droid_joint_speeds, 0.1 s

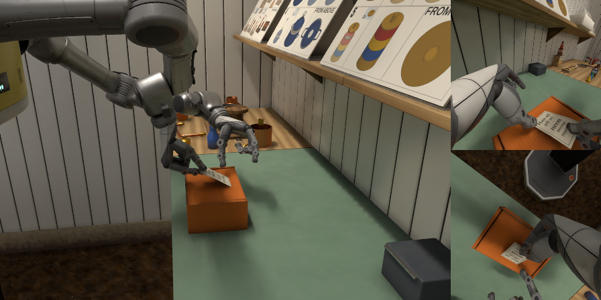R joints 94 22 -103 98 -111 61 102, 547 37 916, 83 4 -56, -56 -1 -83, 0, tips 18 46 133, 18 56 135, 7 48 68, -11 47 60. L joints 33 43 -46 104 63 -31 37, 650 65 924, -8 -70 -71, -91 34 -23, 50, tips 11 -6 134, 16 -96 135, 7 -47 80, -11 -43 72. Torso joints 779. Base. Camera 532 -886 1304, 8 94 -35, 100 -9 -1

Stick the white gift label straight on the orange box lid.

[0.02, -0.09, -0.12, -0.06, -0.01, -0.11, 0.07, 1.00, 0.000, 0.000, 0.000, 0.000, 0.000, 0.000, 0.000, 0.000, 0.000, 0.000, 0.000, 0.000, -0.01, -0.23, -0.03, -0.07, -0.28, -0.05, 0.13, 0.52, 0.000, 0.000, 0.000, 0.000, 0.000, 0.000, 0.000, 0.000, 0.000, 0.000, 0.000, 0.000, 0.009, 0.000, 0.000, 0.00]
